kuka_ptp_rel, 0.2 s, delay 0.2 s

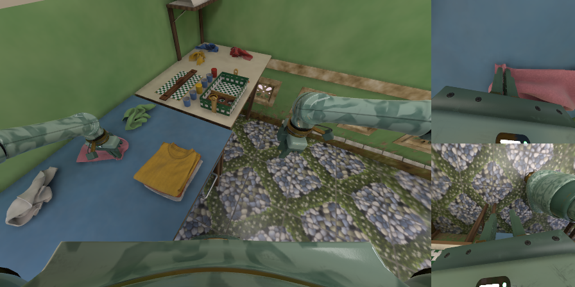R joints 92 53 -105 111 108 -88 2, 430 -251 907, -2 0 -100, -99 13 2, 28. L joints 76 59 -101 73 107 -70 32, 479 454 796, 0 1 -100, 6 100 1, 4. Torso joints 343. Base. Head 0 54. Camera 137 0 1369, 58 0 -81, 0 -100 0

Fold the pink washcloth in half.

R: PTP_REL {A1 -0.02, A2 -0.09, A3 0.00, A4 -0.11, A5 0.02, A6 0.00, A7 -0.02}
L: PTP_REL {A1 3.06, A2 4.37, A3 0.24, A4 7.52, A5 0.05, A6 -3.99, A7 4.43}
L: GRIP(0.0)
